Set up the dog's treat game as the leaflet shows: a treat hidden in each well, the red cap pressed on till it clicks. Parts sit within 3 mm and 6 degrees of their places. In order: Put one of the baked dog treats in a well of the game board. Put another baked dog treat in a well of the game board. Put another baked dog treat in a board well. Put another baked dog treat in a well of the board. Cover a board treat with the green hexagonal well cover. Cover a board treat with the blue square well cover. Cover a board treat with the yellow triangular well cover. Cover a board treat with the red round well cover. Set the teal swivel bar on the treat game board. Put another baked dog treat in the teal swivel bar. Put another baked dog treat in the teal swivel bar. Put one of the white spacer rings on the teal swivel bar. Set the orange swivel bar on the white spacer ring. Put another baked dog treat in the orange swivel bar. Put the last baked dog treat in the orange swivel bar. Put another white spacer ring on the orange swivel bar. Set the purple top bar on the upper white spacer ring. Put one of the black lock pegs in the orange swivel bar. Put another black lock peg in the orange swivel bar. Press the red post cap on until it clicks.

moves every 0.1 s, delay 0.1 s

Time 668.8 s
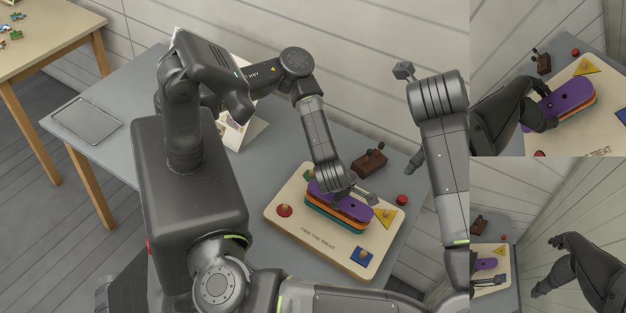C549 R599639366500600500595500530096t515488623i521606624m504606625r487607622l472604602e576622286 L578725405500600500441500419049t515484624i524421625m507421625r490457556l478458551e539654455

L499504500
R499499500
hold
hold
hold
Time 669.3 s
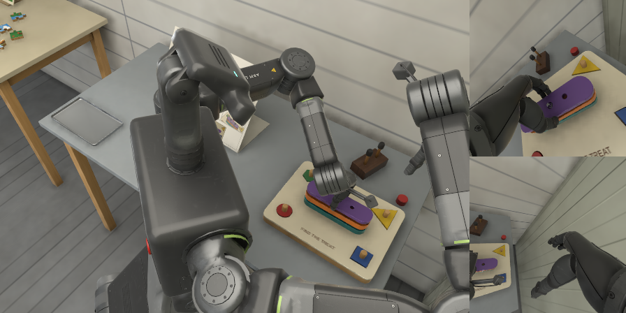C549 R599639366500600500595500530096t515488623i521606624m504606625r487607622l472604602e576622286 L578727404500600500441500419049t515484624i524421625m507421625r490457556l478458551e540654455

L499500500
L499500500500499500500
hold
L499499500t501482497i499510499m500507499
Lt500494500i500503500m500503500
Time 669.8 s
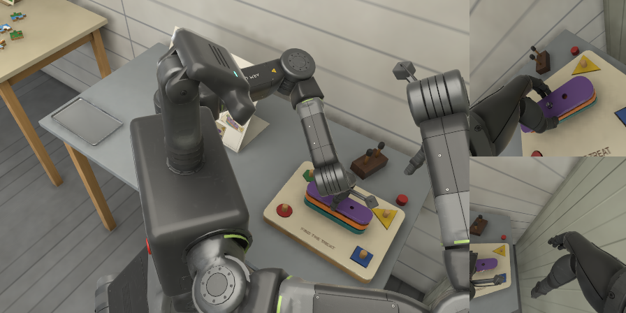C549 R599639366500600500595500530096t515488623i521606624m504606625r487607622l472604602e576622286 L578727404500600500442500419049t515484624i524421625m507421625r490457556l478458551e540654454

Lt500501500i500499500m500499500
Lt500501500i500499500m500499500
Lt500501500i500498500m500498500
Lt500502500i500498500m500498500
Lt500506500i500495500m500495500r500501501l500501501
Lr500501502
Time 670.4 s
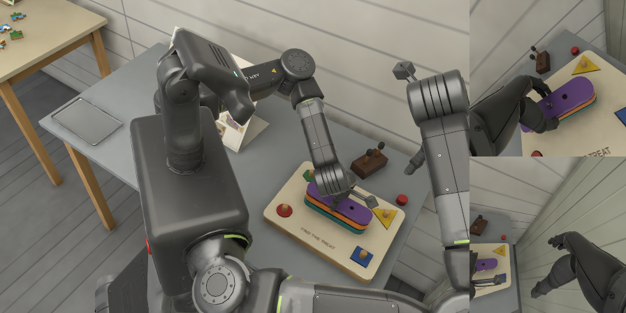C549 R599639366500600500595500530096t515488623i521606624m504606625r487607622l472604602e576622285 L578727404500600500442500419054t515487624i524418626m507418626r490457556l478458551e540654454

Lt500504500i500498500m500498500r500502506l500501504
Lr500501504l500501504
Lt501500500r500501507l501501506
Lr500501505
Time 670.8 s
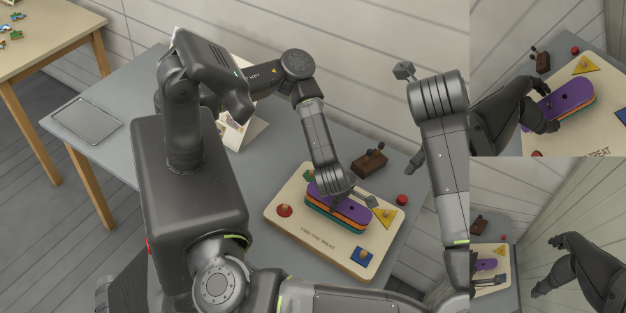C549 R599639366500600500595500530096t515488623i521606624m504606625r487607622l472604602e576622286 L579727404500600500442500419063t514492624i524415626m507415626r490459560l478460554e540654454

Ll501501504
Ll500500502
Lr500500501l500500501
hold
L499493501t500501500i500498500m499498500
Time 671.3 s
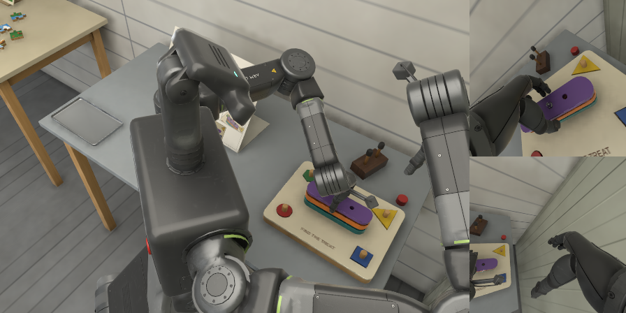C549 R599639366500600500595500530096t515488623i521606624m504606625r487607622l472604602e576622286 L579727404500600500442500419062t515492624i524415626m507415626r490460566l479461559e540654454

L499481501
L503471506500503500500t500494500i500505500m500506500
L510468517500509500500t500488500i500511500m500512500
L519473529500515500500t500488500i500511500m500512500
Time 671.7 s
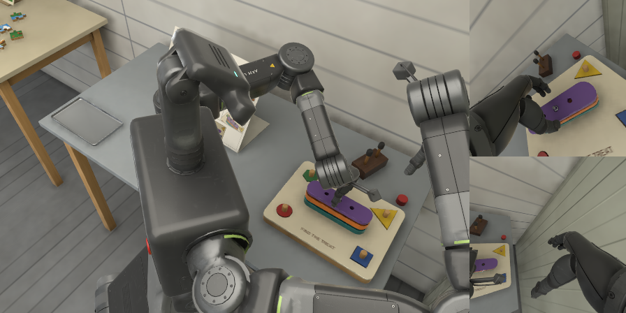C549 R599639366500600500595500530096t515488623i521606624m504606625r487607622l472604602e576622286 L580720406500600501439500420059t515490624i524416626m506417626r490460566l479461559e539651456

L524482536500519500500t500489500i500511500e475483533
L525491539499520500500t500497500i500506500m500506500e472488533
L525495539499520500500t500498500i500504500e473494529
L526496539500520499500i500502499m500502499e473497527
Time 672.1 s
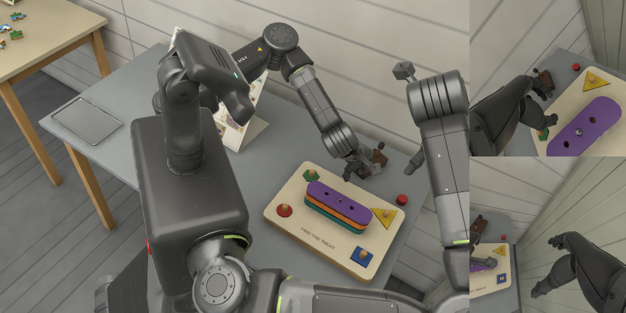C549 R599639366500600500595500530096t515488623i521606624m504606625r487607622l472604602e576622286 L589714420499600500421499439036t515479625i524429626m506428626r490460566l479461559e530644468

L526498539500520499500t500491498i499505499m500504498r500500499l500500499e476499522
L526497539500520499500t500499500i500501500m500501500r499500500l500500501
L526496539500520500500t500494499i500503500m500504500r500500499l500500499
L525498537500520500500t500503501i500498501m500498501r500500501l500500501
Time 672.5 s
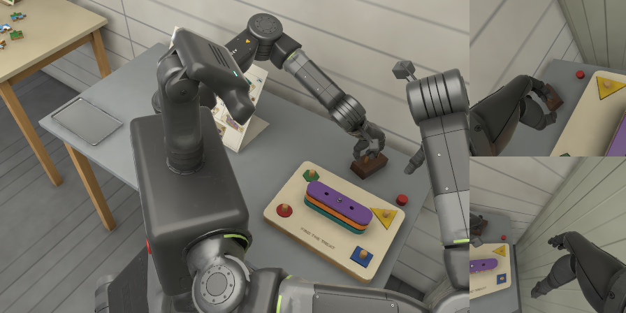C549 R599639366500600500595500530096t515488623i521606624m504606625r487607622l472604602e576622286 L600713436500600500407500463029t515475624i524432625m506431625r490460566l478461559e520643477

L525498536500519500500i500498500
L521498530500516499500
L516497523500512499500t500501500m500499500
L510498514500508499500
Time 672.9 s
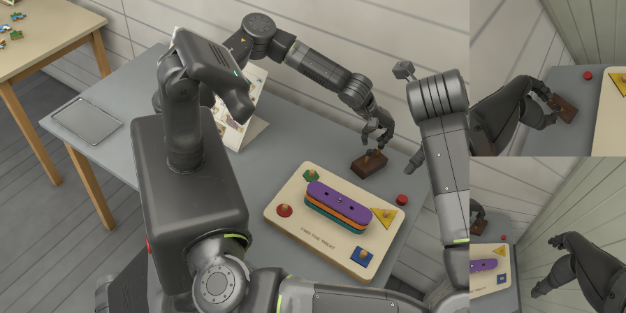C549 R599639366500600500595500530096t515488623i521606624m504606625r487607622l472604602e576622286 L609712450499600500401499486032t515477624i524430625m506430625r490460566l478461560e516645480

L504498506500504499500
hold
hold
hold
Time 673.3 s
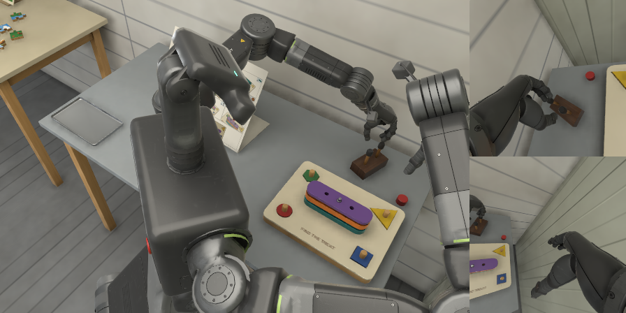C549 R599639366500600500595500530096t515488623i521606624m504606625r487607622l472604602e576622285 L611712453500600500400500492032t515477624i524430625m506429625r490460566l478461560e515645481

hold
hold
L499500499
L499500498
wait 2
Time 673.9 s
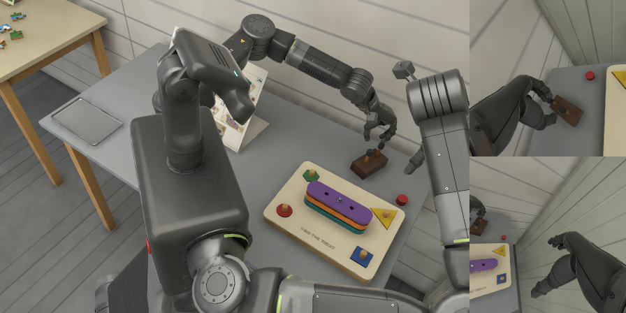C549 R599639366500600500595500530096t515488623i521606624m504606625r487607622l472604602e576622285 L611712452500600500400500492032t515477624i524430625m506429625r490460566l478461560e515646481

hold
L499511499e503501498
L499524500
L499531500
L499529500
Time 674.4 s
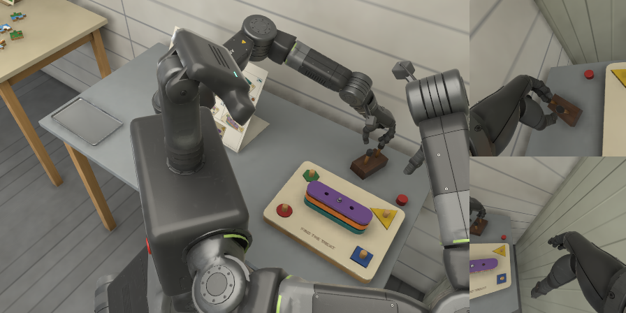C549 R599639366500600500595500530096t515488623i521606624m504606625r487607622l472604602e576622286 L611717452500600500400500492032t515477624i524430625m506429625r490460566l478461560e516647480

L499523499500500500500
L499516499
hold
L499501499
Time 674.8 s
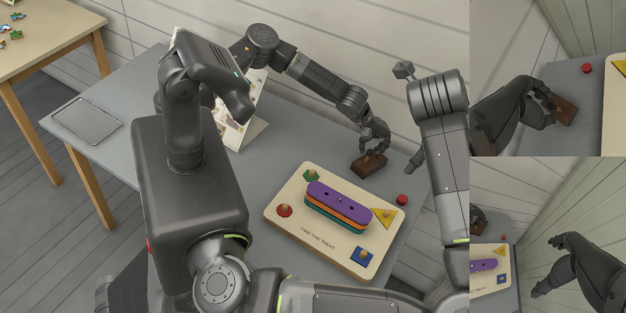C549 R599639366500600500595500530096t515488623i521606624m504606625r487607622l472604602e576622286 L611727452500600500400500492032t515477624i524430625m506429625r490460566l478461560e518652479

hold
Lt500497500i500502500m500503500
Lt500495500i500504500m500505500
Li500504500m500505500
Lt500496500i500505500m500505500
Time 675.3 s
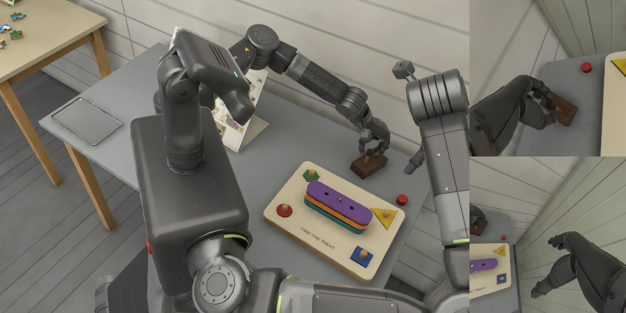C549 R599639366500600500595500530096t515488623i521606624m504606625r487607622l472604602e576622286 L611728452500600500400500492028t515474624i524432625m506432625r490460566l478461560e518652479

Lt500496500i500505500m500505500
Lt500496500i500505500m500505500
Lt500496500i500505500m500505500
Lt500496500i500505500m500505500
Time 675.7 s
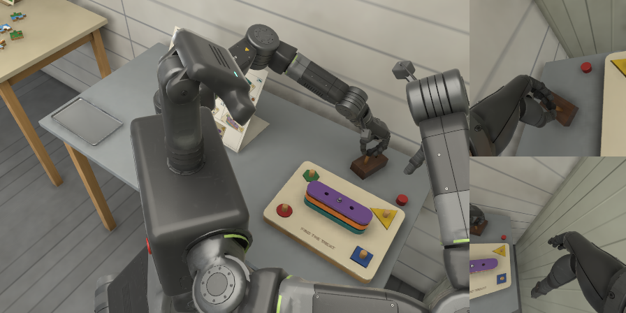C549 R599639366500600500595500530096t515488623i521606624m504606625r487607622l472604602e576622286 L611728452500600500400500492017t515470624i524437625m506438625r490460566l478461560e518652479

Lt500499500i500501500m500501500
Lt500493498i499502499m500502498r500500499l501500499
Lt501488496i499504498m500504497r500500497l501500497
Lt501485495i499506498m500507497
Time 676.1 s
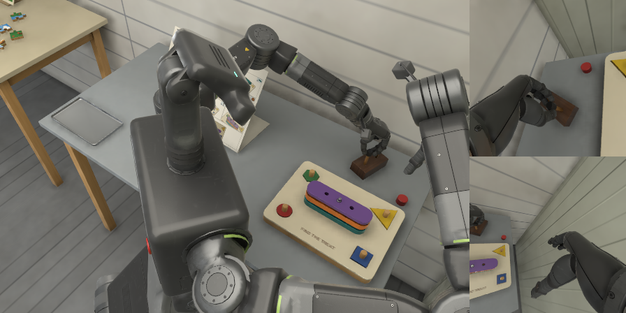C549 R599639366500600500595500530096t515488623i521606624m504606625r487607622l472604602e576622286 L611727452500600500400500492015t515469625i524439626m506440626r490460566l478461560e518652479

Li499507498r500500497
Li499508498r500500497l501500498
Lm499508497l501500498
Lr500500497l501500498
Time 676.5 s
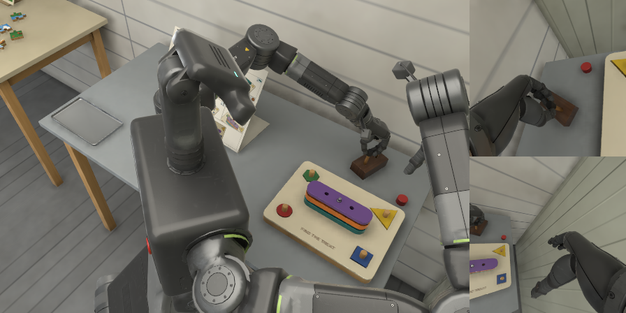C549 R599639366500600500595500530096t515488623i521606624m504606625r487607622l472604602e576622286 L611728452500600500400500492012t516467624i524439625m507440625r490460563l479461557e518652479

Lr500500497l500500498
hold
L499494500m500506497r500499497l500500498
L499484500
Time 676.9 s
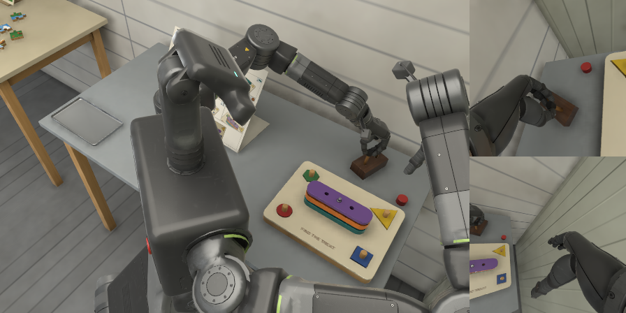C549 R599639366500600500595500530096t515488623i521606624m504606625r487607622l472604602e576622286 L611728452500600500400500492012t516467624i524440625m506441625r490460559l479461554e518652479

L499475499
L499470498r499499499l500499499
L492468492500502500500e495483503
L481467482500505500500e490481506
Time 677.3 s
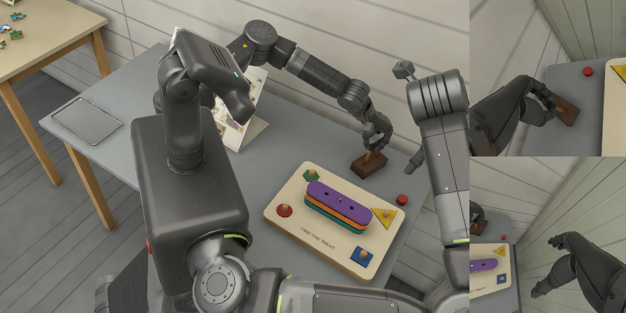C549 R599639366500600500595500530096t515488623i521606624m504606625r487607622l472604602e576622286 L611720452500600500400500492012t516467624i524440625m506441625r490459557l479460552e516649480

L470469471500507500500r500499499l500499499e485482509
L463474463500509501500e483486509
L459477459500510501500e486489507
L458482458500510501500e487489506
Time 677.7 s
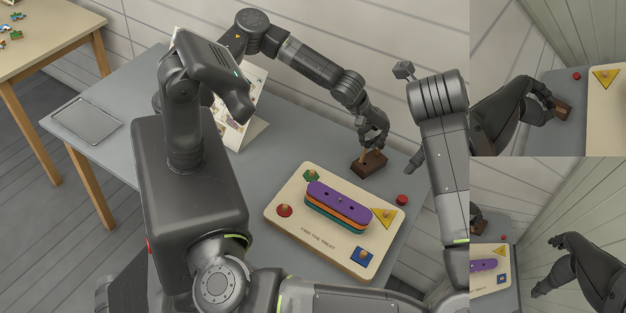C549 R599639366500600500595500530096t515488623i521606624m504606625r487607622l472604602e576622286 L601708442500600500400500500012t516467624i524440625m506441625r490458556l478459551e511642483

L458482457500510500500
L457484457500510501500
L459485458500510501500
L460489459500510501500
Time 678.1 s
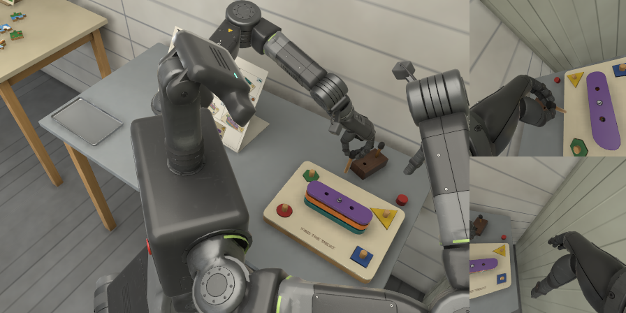C549 R599639366500600500595500530096t515488623i521606624m504606625r487607622l472604602e576622286 L584701425500600501401500514012t516467624i524440625m506441625r490458556l478459551e506638485

L466497466500508500500e503495498
L477506477499506500500e503499499
L487510488
hold
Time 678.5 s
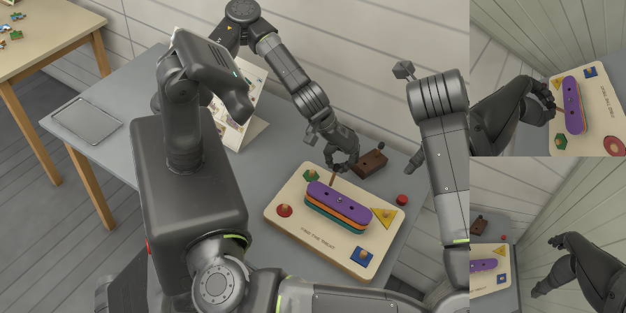C549 R599638366500600500595500530096t515488623i521606624m504606625r487607622l472604602e576622286 L572699412501600501403500525012t516467624i524440625m506441625r490458556l478459551e507636484

hold
hold
hold
hold
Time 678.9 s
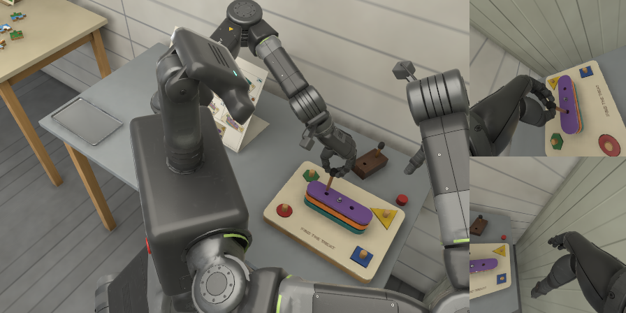C549 R599639366500600500595500530096t515488623i521606624m504606625r487607622l472604602e576622286 L570701411500600500403500526012t516467624i524440625m506441625r490458556l478459551e507637484

L499499499i498508497r500499499
L499502499
L499507500498500499500
L499511500497500499500
L499511500
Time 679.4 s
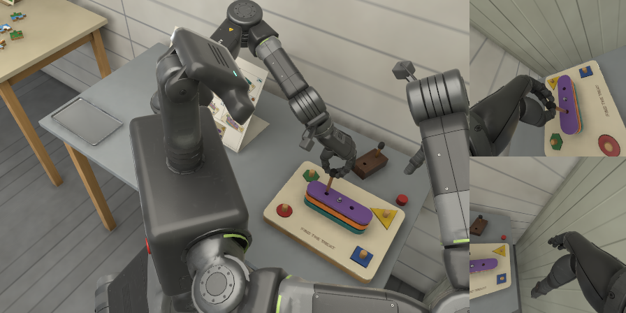C549 R599639366500600500595500530096t515488623i521606624m504606625r487607622l472604602e576622286 L570702410500600499403501526012t515467624i524440625m506441625r490457556l478459551e507638485

L499511500
L499512499
L499514499
L499515499
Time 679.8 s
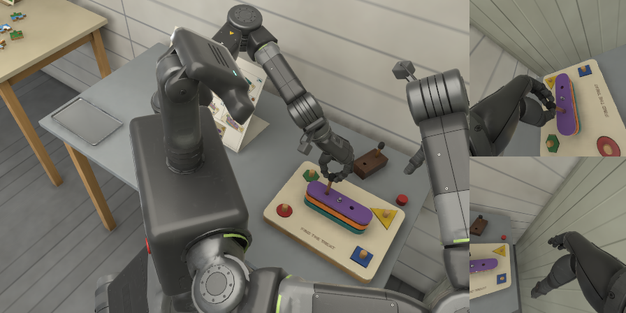C549 R599639366500600500595500530096t515488623i521606624m504606625r487607622l472604602e576622286 L570707410501600497403501526012t515467624i524440625m506441625r490457556l478459551e507642485

L499516500
L499517500
L499517500
L498516499
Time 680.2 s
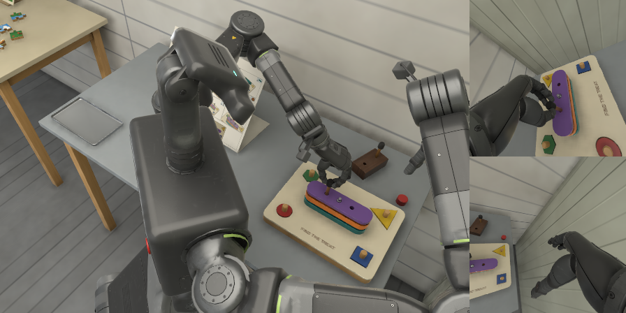C549 R599639366500600500595500530096t515488623i521606624m504606625r487607622l472604602e576622286 L571714411501600497403501526012t515467624i524440625m506441625r490457556l478459551e508646485

L499515499
L499513499e502505500
L499511500
L499508500
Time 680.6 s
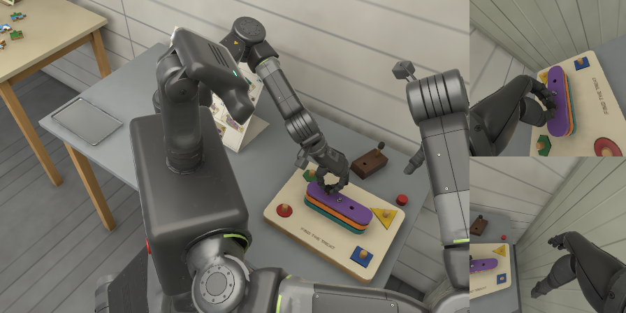C549 R599639366500600500595500530096t515488623i521606624m504606625r487607622l472604602e576622286 L570721410501600497403501526012t515467624i524440625m506441625r490457556l478459551e509650485

L499507499
hold
hold
hold
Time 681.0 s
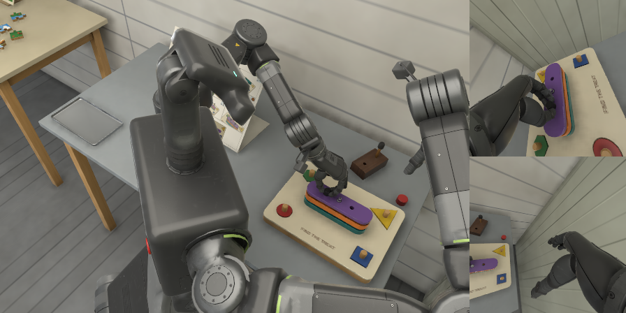C549 R599639366500600500595500530096t515488623i521606624m504606625r487607622l472604602e576622286 L570724410501600497403501526012t515467624i524440625m506441625r490457556l478459551e510652484

Lt501490497i498506498m500504499
Lt500497499i499502499m500501499
Lt500501500i500499500m500499500
Lt500501500m500499500
Lt500502500i500498500m500498500
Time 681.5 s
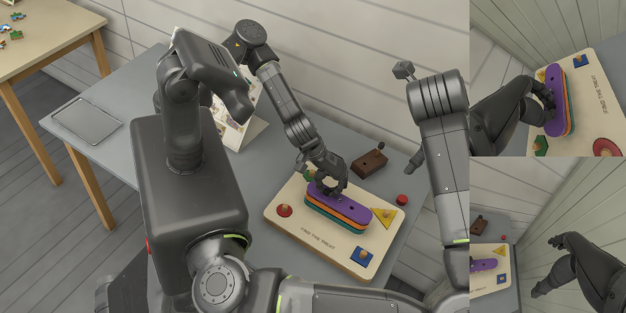C549 R599639366500600500595500530096t515488623i521606624m504606625r487607622l472604602e576622286 L570724410501600497403501526014t515468624i524439625m506440625r490457556l478459551e510652484

Lt500502500i500498500m500497500
Lt500506500i500493500m500493500r500501501l500501501
Lt500505500r500501502l501502503
Lt500503500r500501505l501502505
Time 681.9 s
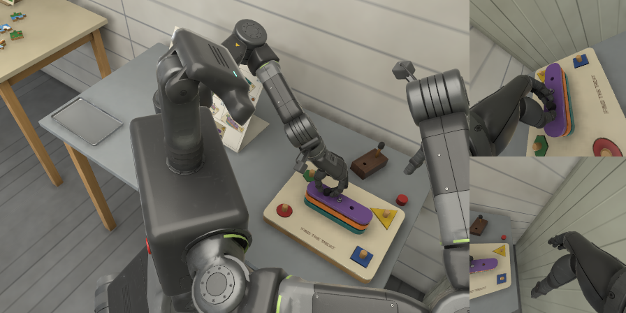C549 R599639366500600500595500530096t515488623i521606624m504606625r487607622l472604602e576622286 L570724410501600497403501526020t515471624i524436625m506436625r490457556l478459551e510652484

Lr500501504
Lr500501507
Ll500500502
Lr500501504
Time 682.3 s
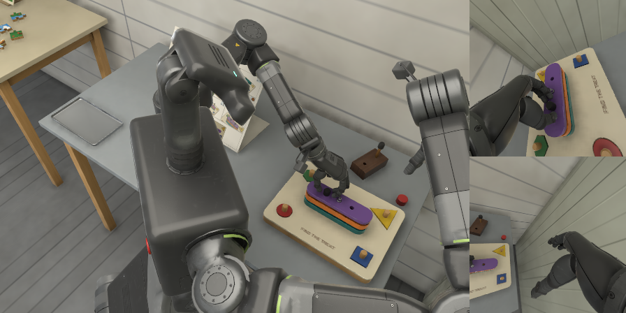C549 R599639366500600500595500530096t515488623i521606624m504606625r487607622l472604602e576622286 L570724410501600497403501526028t515475624i524432625m506432625r490459561l479461556e510652484

Lr500500502l500500502
hold
Ll500500502
L499492500t500502500i500498500m501498500
L499481500
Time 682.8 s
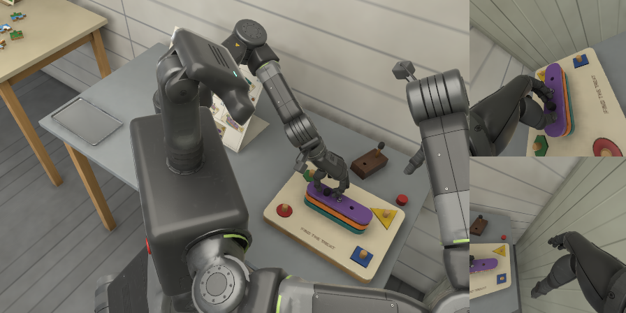C549 R599639366500600500595500530096t515488623i521606624m504606625r487607622l472604602e576622286 L570724410501600497403501526028t515475624i524432625m506432625r490460566l478461559e510652484

L507472506
L519471517m500499500
L531477529e493480503
L539486536
